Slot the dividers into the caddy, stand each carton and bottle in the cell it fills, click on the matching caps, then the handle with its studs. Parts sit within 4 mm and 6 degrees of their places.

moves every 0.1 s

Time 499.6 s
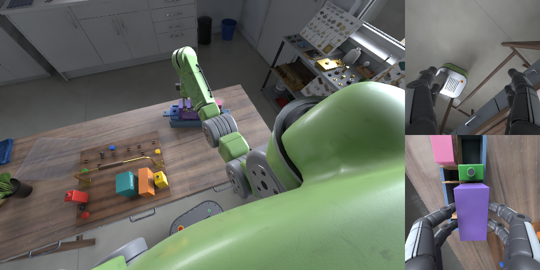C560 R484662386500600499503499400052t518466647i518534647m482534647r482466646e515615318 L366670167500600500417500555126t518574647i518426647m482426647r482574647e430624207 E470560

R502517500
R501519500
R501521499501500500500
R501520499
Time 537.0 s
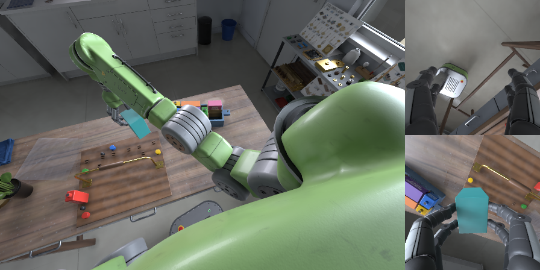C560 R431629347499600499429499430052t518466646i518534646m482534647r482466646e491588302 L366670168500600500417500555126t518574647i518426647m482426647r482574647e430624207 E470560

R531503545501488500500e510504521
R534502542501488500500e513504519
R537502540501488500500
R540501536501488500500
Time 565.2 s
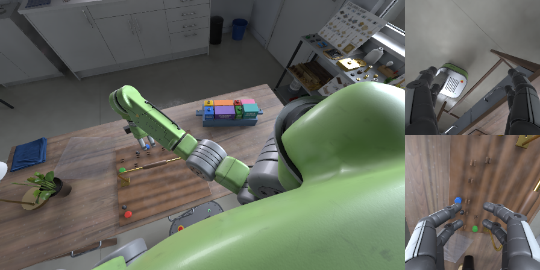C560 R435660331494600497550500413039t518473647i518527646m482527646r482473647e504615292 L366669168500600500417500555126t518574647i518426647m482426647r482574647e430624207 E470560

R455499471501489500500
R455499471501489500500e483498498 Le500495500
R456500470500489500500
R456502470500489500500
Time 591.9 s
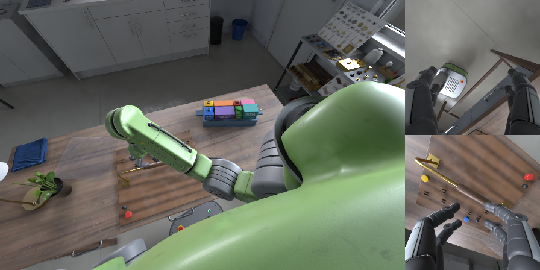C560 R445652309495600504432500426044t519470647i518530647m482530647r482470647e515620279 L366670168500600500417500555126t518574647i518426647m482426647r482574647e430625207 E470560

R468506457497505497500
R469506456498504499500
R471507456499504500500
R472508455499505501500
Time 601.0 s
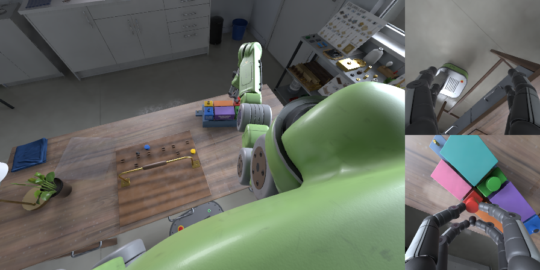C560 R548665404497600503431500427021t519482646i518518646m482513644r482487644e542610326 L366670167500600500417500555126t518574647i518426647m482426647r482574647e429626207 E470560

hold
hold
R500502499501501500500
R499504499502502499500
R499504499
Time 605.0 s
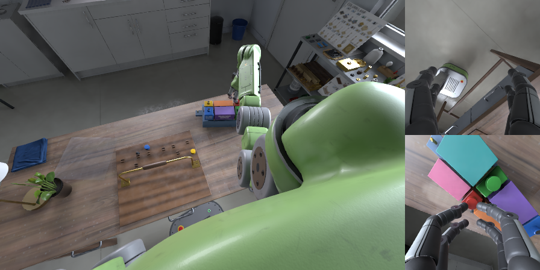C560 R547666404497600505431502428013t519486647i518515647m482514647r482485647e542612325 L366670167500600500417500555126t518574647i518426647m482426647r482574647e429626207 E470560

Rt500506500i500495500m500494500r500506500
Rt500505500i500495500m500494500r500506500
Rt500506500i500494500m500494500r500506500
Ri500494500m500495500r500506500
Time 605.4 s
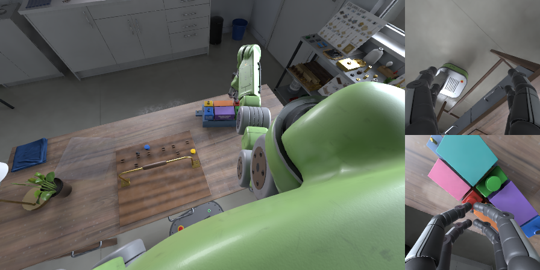C560 R547666404497600505431501428000t519493647i518509647m482508647r482492647e542612325 L366670167500600500417500555126t518574647i518426647m482426647r482574647e429626207 E470560

R500502499t500502499i500496498m500496498r500504498
R501504499t500508496i500488494m500487494r500512494
R501505499t500505498i500493497m500492497r500507497
R501505499t500507498i500491497m500489496r500510496
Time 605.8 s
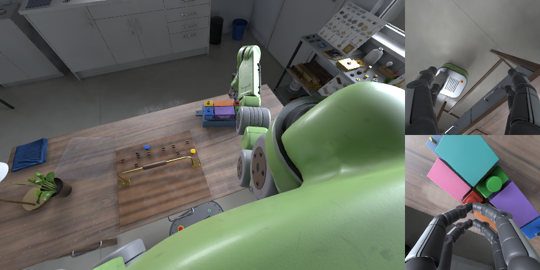C560 R547667404498600505431502428000t519495646i518506646m482506647r482494647e542612325 L366670168500600500417500555126t518574647i518426647m482426647r482574647e429626207 E470560

R500508499t500513494i500483492m500481491r500519491
R500511499t500517491i500476487m500475486r500525486
R500511499m500476486
Ri500477488
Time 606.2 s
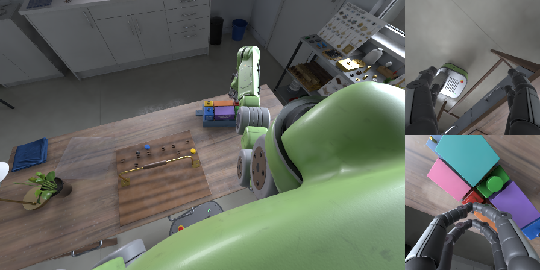C560 R548668405498600505431503428000t519496646i518506646m482505647r482495647e542612326 L366670168500600500417500555126t518574647i518426647m482426647r482574647e429626208 E470560

R500506499
R500501499
R501499499
R501497499t500515492r500523487
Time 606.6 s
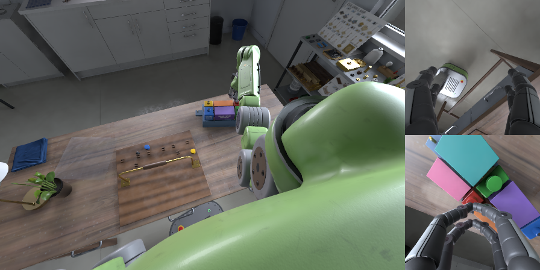C560 R547667404498600504431502428000t519496646i518506646m482505647r482495647e542612325 L366669168500600500417500555126t518574647i518426647m482426647r482574647e429626207 E470560

Rt500507495i500486492m500486491r500514491
Rt500492499i500503498m500504497r500496497
Rt500482501i500516501m500517500r500484500
Rt500483501i500518501m500518501r500483501
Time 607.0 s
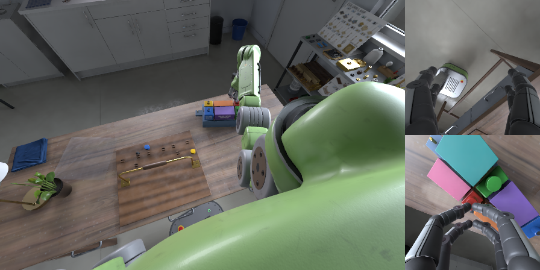C560 R547667404497600505431502428006t519487646i518510645m482509645r482490645e542612325 L366670168500600500417500555126t518574647i518426647m482426647r482574647e429626207 E470560

Ri500514502r500487502
hold
hold
hold
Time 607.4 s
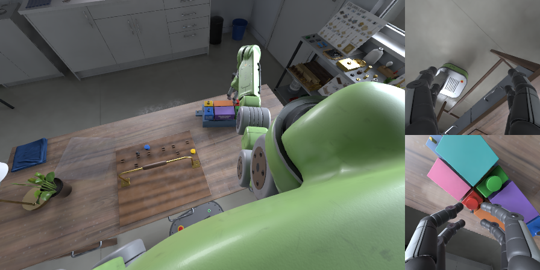C560 R547667404497600505431501428031t519476646i518523647m482523646r482477647e542612324 L366669167500600500417500555126t518574647i518426647m482426647r482574647e429626207 E470560

R500502499
R500506499
R501507499
R501505499
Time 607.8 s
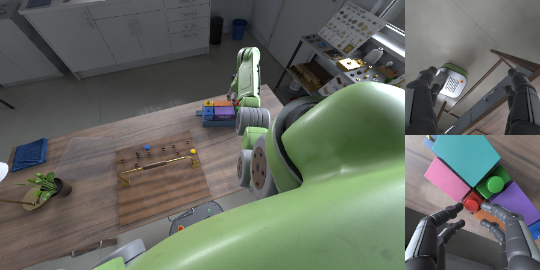C560 R547669404497600505431501428031t519476646i518523647m482523646r482477647e542613325 L366670167500600500417500555126t518574647i518426647m482426647r482574647e429626207 E470560

hold
R500501499
Rt500502500i500497500m500497500r500503500
Rt500505500i500494500m500495500r500505500
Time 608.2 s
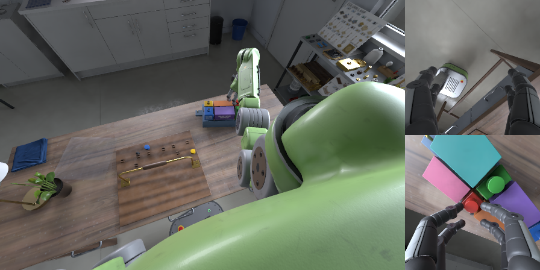C560 R547670404497600505430501428029t519477646i518522647m482522646r482478647e542613324 L366670167500600500417500555126t518574647i518426647m482426647r482574647e429626207 E470560

Rr500505500
R501499499t500505500i500494500m500495500r500505500
Rt499500500i500499500m500495500r500505500
Rt500503499i500494498m500497499r500504499
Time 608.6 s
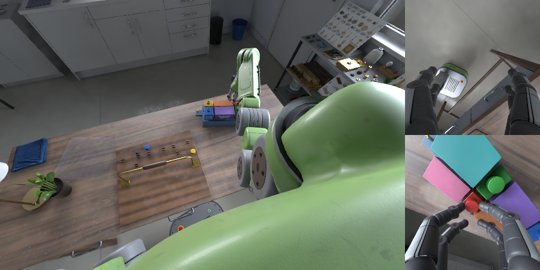C560 R547670404497600505431502428023t518480647i518519647m482516646r482485647e542613324 L366670167500600500417500555126t518574647i518426647m482426647r482574647e429626207 E470560

Rt500509496i500486494m500489495r500511495
Rt500516494i500478491m500482492r500518492
Rt500517493i500477490m500483492r500517492
R500497499t500517494i500476490
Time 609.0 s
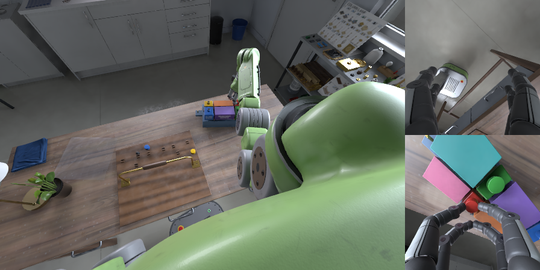C560 R547670404497600505431501428020t518482646i518517646m482506642r482495642e542613324 L366670167500600500417500555126t518574647i518426647m482426647r482574647e429626207 E470560

R500496499r500511495
R500495499
R501495499
R501496499
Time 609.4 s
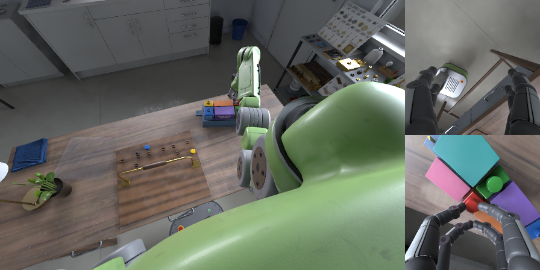C560 R547668404497600505431502428019t518482646i518517646m482506642r482495642e542613324 L366670167500600500417500555126t518574647i518426647m482426647r482574647e429626207 E470560

hold
hold
hold
R500501499t500515494i500478491m500492497r500508496
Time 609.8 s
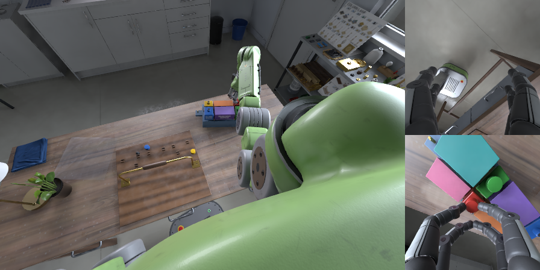C560 R547668404497600505431502428019t518482646i518517647m482506642r482495642e542613324 L366670167500600500417500555126t518574647i518426647m482426647r482574647e429626207 E470560

R500503499t500513495i500480492m500494498r500506497
R500504499t500512495i500482493m500495498r500505498
R501503499t500509497i500486496m500496499r500503499
R501502499t500503499i500495499m500499500r500501500
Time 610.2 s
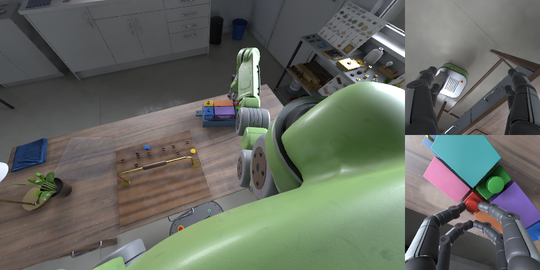C560 R547669404497600505431501428020t518482647i518518647m482507643r482494643e542613324 L366670167500600500417500555126t518574647i518426647m482426647r482574647e429626207 E470560

Rt500499500i500500499m500500499r500500499
Rt500499500i500501500m500501500r500499500
Rt500499500i500501500m500502500r500499500
Rt500498500i500502500m500502500r500498500
Rt500494500i500505500m500508501r500492501
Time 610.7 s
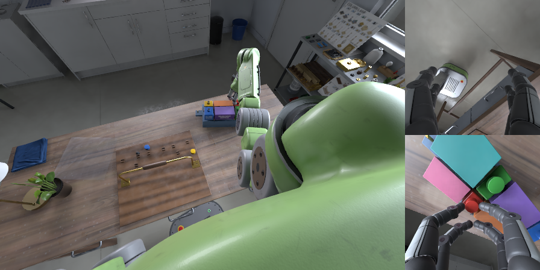C560 R547670404497600505431501428026t518478647i518520647m482510643r482492643e542613324 L366670167500600500417500555126t518574647i518426647m482426647r482574647e429626207 E470560

Ri500505499m500512502r500487502
Rt500497500m500512503r500487503
Rt500501500m500509503r500490503
Rt500501500
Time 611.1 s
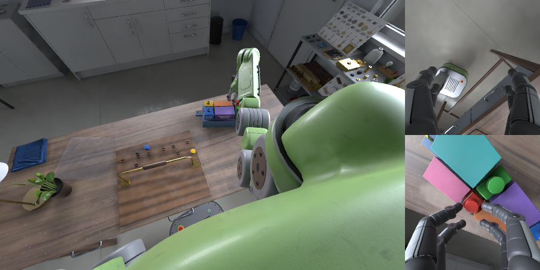C560 R547670404497600505431501428034t518475647i518525646m482523646r482478646e542613324 L366670167500600500417500555126t518574647i518426647m482426647r482574647e429626207 E470560

Rr500497501
Rr500498500
Rm500501500
hold
R500497499t500498500i500502501m500503500r500497500
R500486499t500495500i500505500m500506500r500495500
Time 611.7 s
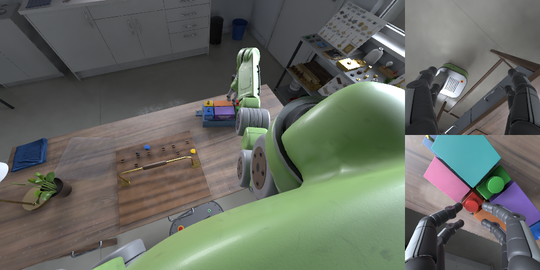C560 R547669404497600505431502428036t518474647i518526647m482526647r482474647e542613324 L366670167500600500417500555126t518574647i518426647m482426647r482574647e429626207 E470560

R497475498m500505500r500495500
R486474492500502500500i500503500
R473480486499503500500
R461487481499504500500
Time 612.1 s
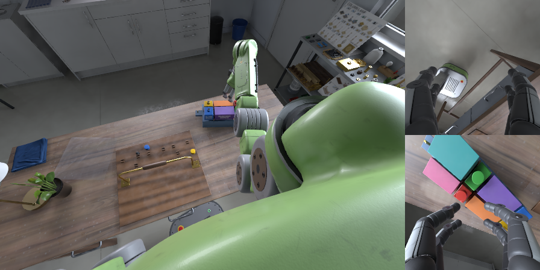C560 R539659400498600505428502430043t518470647i518530647m482530647r482470647e539611322 L366669167500600500417500555126t518574647i518426647m482426647r482574647e429626207 E470560

R453494477499505500500
R450498475499506500500
R450499475499506500500
R450501476499505500500
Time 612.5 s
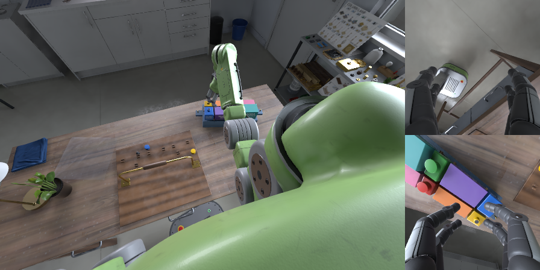C560 R518658390499600505423502437044t518470647i518530647m482530647r482470647e531614314 L366670168500600500417500555126t518574647i518426647m482426647r482574647e430626207 E470560

R450503476499505501500
R450504476499505501500
R451506475500505501500
R451507475500506501500
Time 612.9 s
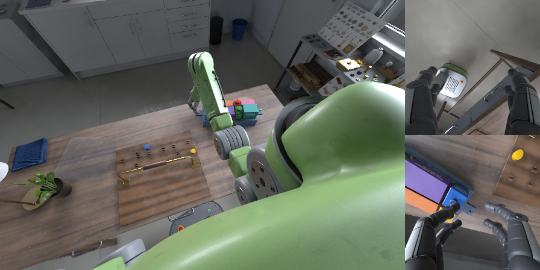C560 R496660380499600505418502443044t518470647i518530647m482530647r482470647e524618308 L366670168500600500417500555126t518574647i518426647m482426647r482574647e429626207 E470560

R452508476499506501500
R452509476499505501500
R452510477499505501500e482505494
R452512477500505501500e482503493
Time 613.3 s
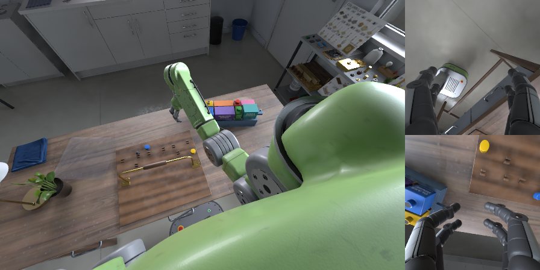C560 R474664370499600504413501450044t518470647i518530647m482530647r482470647e516621305 L366670168500600500417500555126t518574647i518426647m482426647r482574647e430626207 E470560

R452513476500505501500e481505494 Le501496500
R453514476500505501500
R454515477500505501500
R454517477500505501500
